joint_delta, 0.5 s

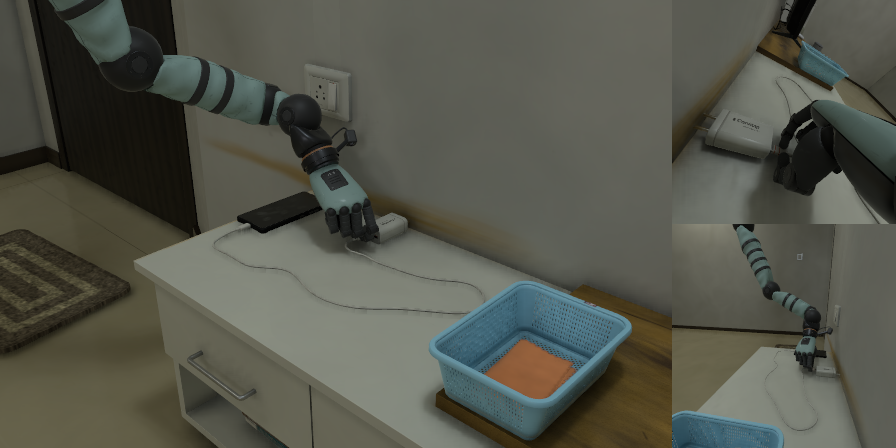R joints 13 20 53 66 -44 34, 391 -299 8, 9 -10 -99, -26 -96 8, 0, tips 16 35 108, 21 54 110, 5 45 63, -12 43 56, -28 40 51. Torso joints 9. Base. Camera -378 -1063 568, 62 66 -44, 72 -69 -2

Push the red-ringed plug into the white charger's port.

R500505493497501503500t501508498i499488490m500500500r500500500l500500500 B500500500
